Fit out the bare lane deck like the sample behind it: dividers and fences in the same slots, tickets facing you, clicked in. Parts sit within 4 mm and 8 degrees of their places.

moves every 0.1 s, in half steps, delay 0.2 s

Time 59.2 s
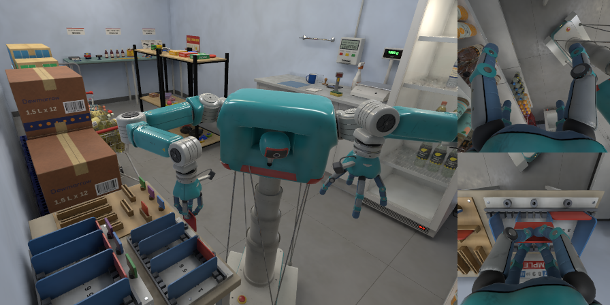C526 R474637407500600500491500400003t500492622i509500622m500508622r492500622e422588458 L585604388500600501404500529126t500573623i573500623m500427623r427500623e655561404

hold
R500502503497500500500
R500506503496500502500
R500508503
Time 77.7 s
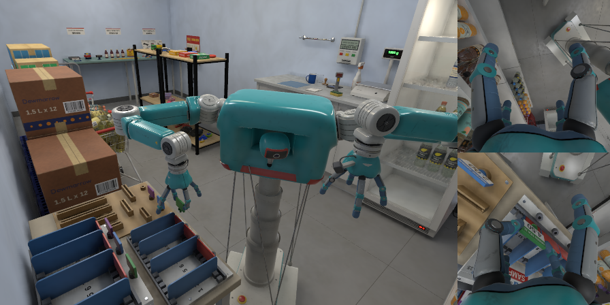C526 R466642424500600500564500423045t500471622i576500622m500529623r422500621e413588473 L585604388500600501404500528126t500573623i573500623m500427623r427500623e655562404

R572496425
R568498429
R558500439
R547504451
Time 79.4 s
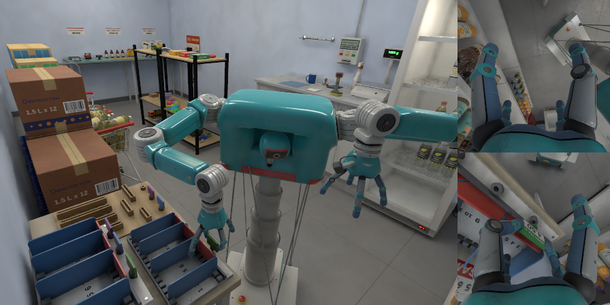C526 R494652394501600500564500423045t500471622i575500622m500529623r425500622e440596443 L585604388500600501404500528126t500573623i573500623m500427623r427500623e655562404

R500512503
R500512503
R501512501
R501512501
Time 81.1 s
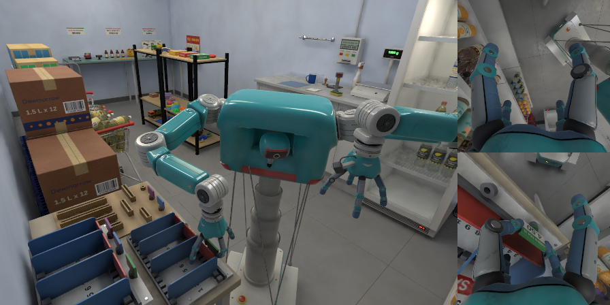C526 R494659393501600501564500423045t500471622i575500622m500529622r425500622e442601443 L585604388500600501404500528126t500573623i573500623m500427623r427500623e655562404

hold
R500494503
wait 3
R499496501t500519493m500473488
R499498501t500499500m500499500
Rt500499500m500501500
R500496503t500498500m500502500
R500488503t500497500m500502500
R500476503t500494500i506500497m500506500r494500497
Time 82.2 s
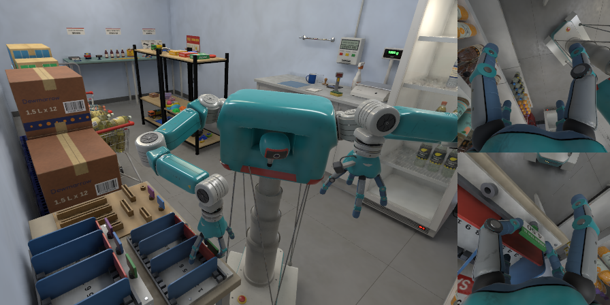C526 R494658393501600501564500423049t500469622i575500622m500531623r425500622e441601443 L585603388500600501404500528126t500573623i573500623m500427623r427500623e655562404

R501454501i512500494m500507500r487500493
R500438503t500496501i514500492r486500492
R495440509i514500491m500502500r489500493
R486452517i509500493r491500493
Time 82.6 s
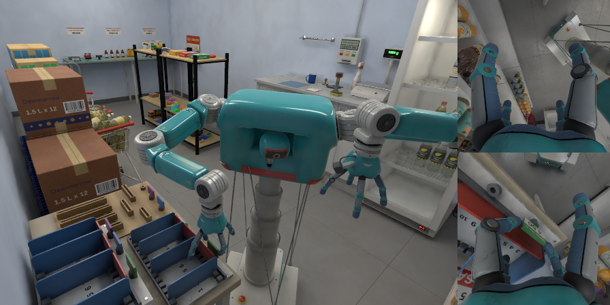C526 R494653393501600501564500423059t500464622i580500620m500536623r420500620e441598443 L585604388500600501404500528126t500573623i573500623m500427623r427500623e655562404

R470468535i507500494r492500494
R452482551i505500495e444484541
R439492564
R433496574i503500497
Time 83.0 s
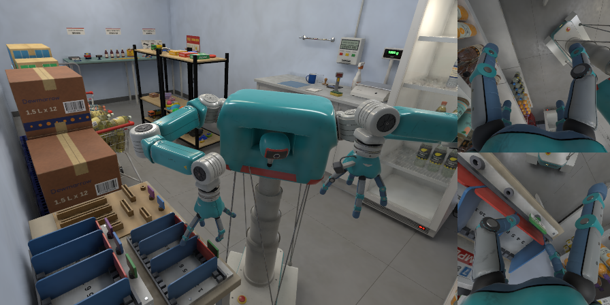C526 R490643397501600501564500423063t500462623i593500612m500538623r407500611e436593445 L585604388500600501404500528126t500573623i573500623m500427623r427500623e655562404

R430500577499500501500i502500498
R430500577i502500498
R431498575
R431498575i504500496
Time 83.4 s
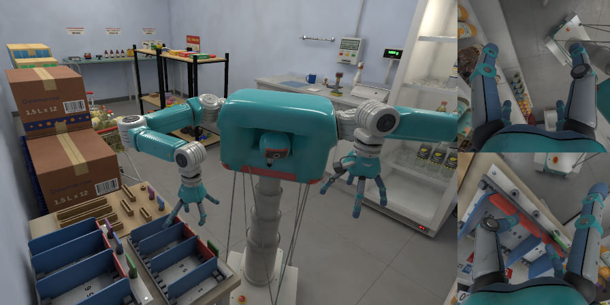C526 R475642413501600500564500423063t500462623i593500612m500538623r404500609e421591460 L585604388500600501404500528126t500573623i573500623m500427623r427500623e655562404

R428498575
R430500577
R431504575
R433510574
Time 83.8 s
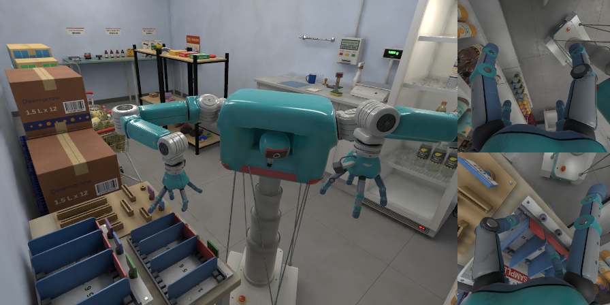C526 R460643429501600500564500423063t500462623i592500612m500538623r404500609e409587481 L585604388500600501404500528126t500573623i573500623m500427623r427500623e655562404

R444514565499500501500
R455518553
R468516536
R482510522
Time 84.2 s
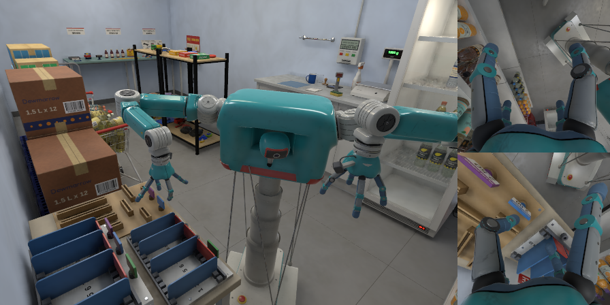C526 R447644444500600500564500423063t500462623i592500612m500538623r404500609e404579503 L585604388500600501404500528126t500573623i573500623m500427623r427500623e655562404

R492504512
hold
hold
hold
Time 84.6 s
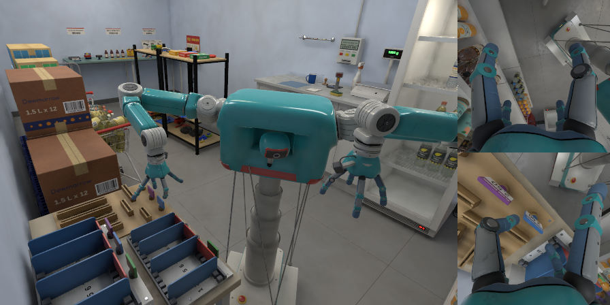C526 R441648451500600500564500423063t500462623i592500612m500538623r404500609e405576511 L585604388500600501404500528126t500573623i573500623m500427623r427500623e655562404

R500508500
R500520503
R499530504
R500534503t500504500m500496500
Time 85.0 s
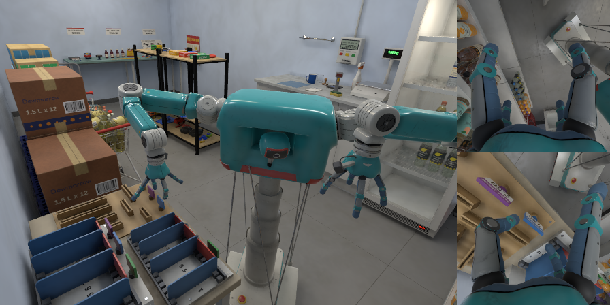C526 R441650451500600500564500423063t500462623i592500612m500538623r404500609e405576510 L585604388500600501404500529126t500573623i573500623m500427623r427500623e655562404

R501532501t500505500m500495500
R501524501t500505500
R501512501t500505500m500495500
Rt500505500m500495500
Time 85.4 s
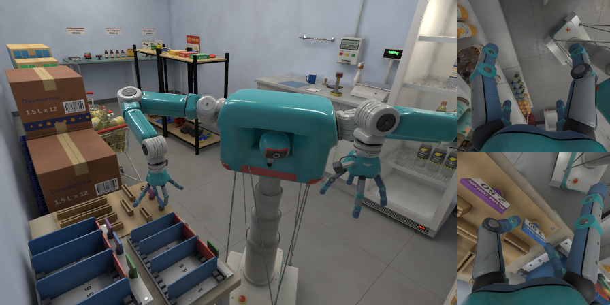C526 R441656451500600500564500423058t500465623i592500612m500536623r404500609e404580509 L585604388500600501404500528126t500573623i573500623m500427623r427500623e655562404

Rt500505500
R499496501t500501500m500499500
R499488501t500514495i503500498m500479493r501500501
R501478501t500527486i501500500m500462479r504500503
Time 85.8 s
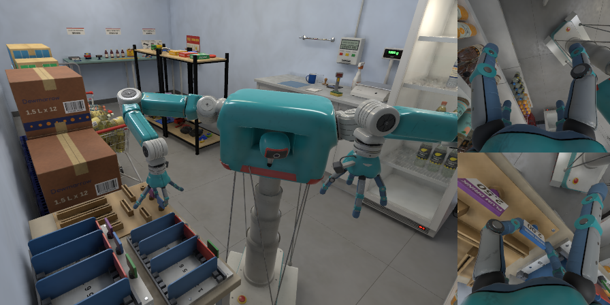C526 R441658451500600500564500423050t500470624i592500612m500533623r404500609e404581509 L585604388500600501404500528126t500573623i573500623m500427623r427500623e655562404

R501462501t500535478i497500502m500453466r506500505
R501450499i494500505m500454467r506500505
R511446488i494500504m500454466r505500504
R525448477t500533480i497500502r505500504e501492473
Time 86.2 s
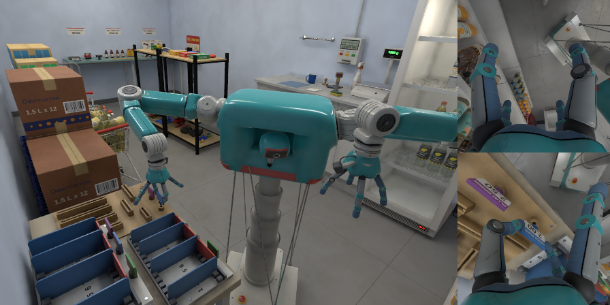C526 R441652451500600500564500423045t500472622i591500613m500531623r408500612e404579510 L585604388500600501404500528126t500573623i573500623m500427623r427500623e655562404

R541460459i498500501m500453466r505500504
R557472443i496500503r505500503
R565486435
R569494430
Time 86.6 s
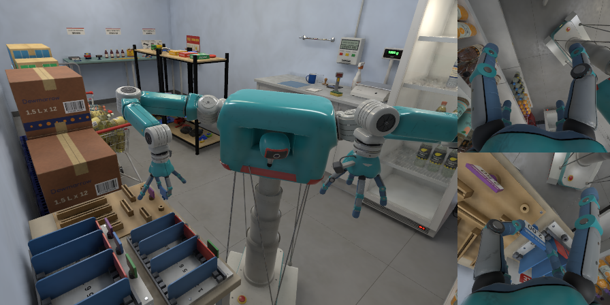C526 R448643444500600500564500423045t500473622i586500617m500531622r413500616e404578504 L585604388500600501404500528126t500573623i573500623m500427623r427500623e655562404

R570496429i500500499r503500502
R570496429r505500503
R570498432
R568498435r502500501
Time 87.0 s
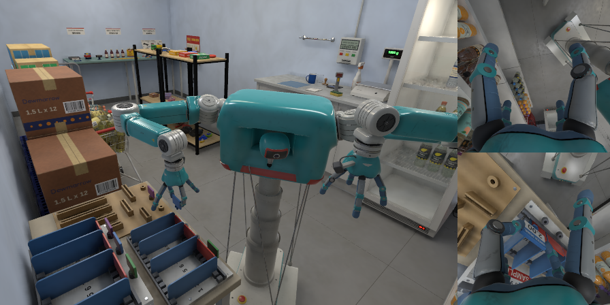C526 R463642428500600500564500423045t500473622i583500619m500531623r417500619e409587480 L585604388500600501404500528126t500573623i573500623m500427623r427500623e655562404

R555500445497500500500
R543508458
R528524474r501500500
R518536484
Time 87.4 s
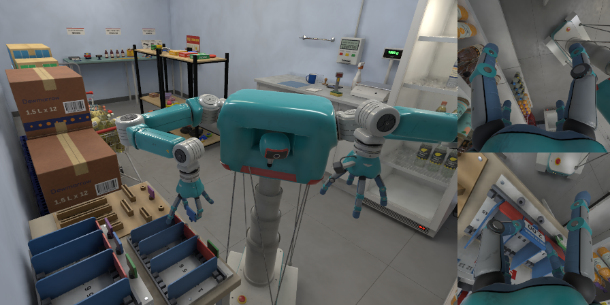C526 R476642414500600499564500423045t500473622i581500620m500531623r420500620e419591462 L585604388500600501404500528126t500573623i573500623m500427623r427500623e655562404

R510534493
R503522500r503500501
R500510503
R500502503
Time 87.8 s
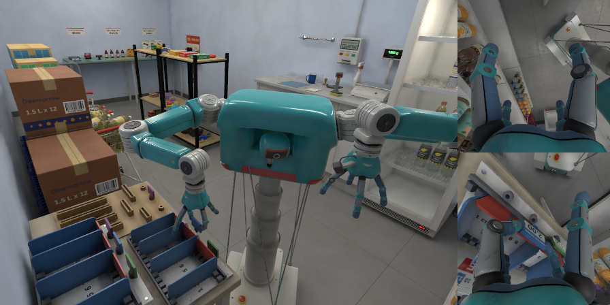C526 R479650411500600499564500423045t500473622i581500620m500531623r422500621e424596457 L585604388500600501404500528126t500573623i573500623m500427623r427500623e655562404

hold
hold
hold
R500502503501500501500
R500506503
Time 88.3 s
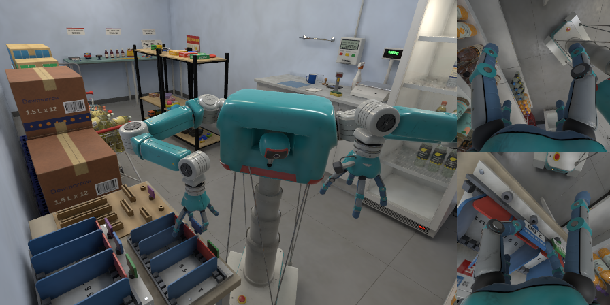C526 R479651411500600499564499423045t500473622i581500620m500531623r424500621e424597457 L585604388500600501404500528126t500573623i573500623m500427623r427500623e655562404

R501510501501500501500
R501514501e503500497
R500514503e499500501
R499512501
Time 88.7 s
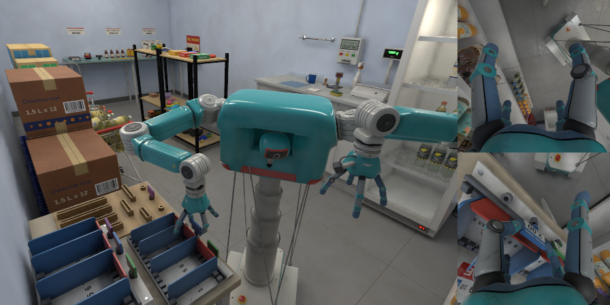C526 R479653411499600500564501423045t500473622i581500620m500531623r424500621e424598457 L585604388500600501404500528126t500573623i573500623m500427623r427500623e655562404

R499512501
R501512501
R501516501
R501518501
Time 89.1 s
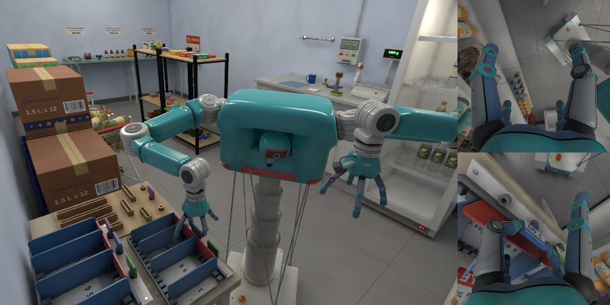C526 R479656411499600500564501423045t500473622i581500620m500531623r424500621e424598457 L585604388500600501404500528126t500573623i573500623m500427623r427500623e655562404

R500524503
R499530501
R500528503m500454468
R500520503
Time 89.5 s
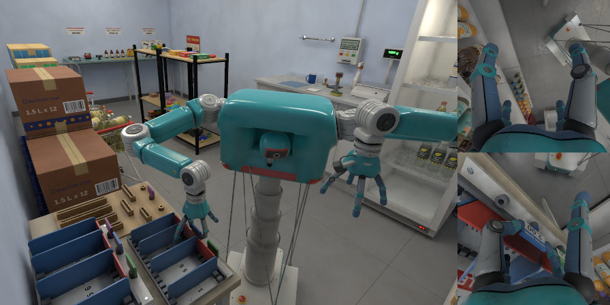C526 R479658411499600499564500423045t500472622i581500620m500530621r424500621e425600457 L585603388500600500404500528126t500573623i573500623m500427623r427500623e655562404

R500506503
R500496503
R500494503
hold
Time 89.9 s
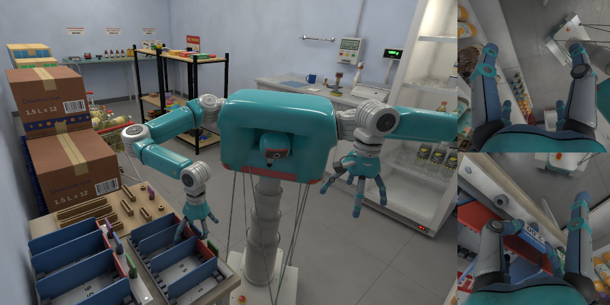C526 R479659411499600500564500423045t500472622i581500620m500530621r424500621e425600457 L585604388500600501404500528126t500573623i573500623m500427623r427500623e655562404

hold
R500496503
hold
hold
R500494503
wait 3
R500496503t500519492i502500499m500473488
R500498503t500499500i501500500m500499500
Rt500498500m500501500
R500496503t500497500m500502500
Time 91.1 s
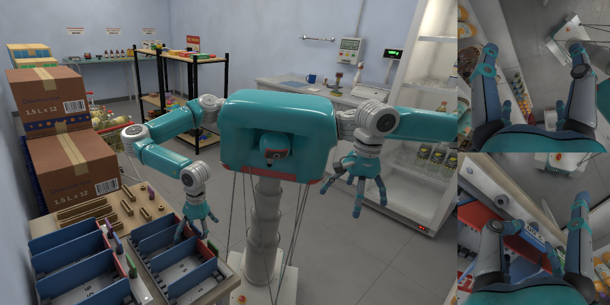C526 R479659411499600500564501423045t500472622i581500620m500530622r424500621e425600457 L585604388500600501404500528126t500573623i573500623m500427623r427500623e655562404

R500488503t500497500m500502500
R500476503t500494500i504500497m500504500r494500497
R500454500i509500494m500505500r489500494
R499438501t500495501i511500492r488500493
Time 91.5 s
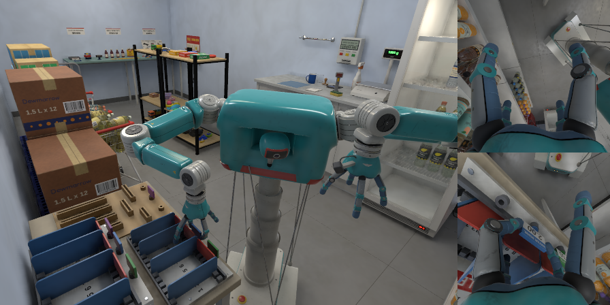C526 R479658411499600500564501423052t500469622i581500620m500534622r424500621e424599457 L585604388500600501404500528126t500573623i573500623m500427623r427500623e655562404

R495440509i511500492m500502501r489500493
R488452516i505500496r491500493
R470468532r492500494
R455480548i504500497
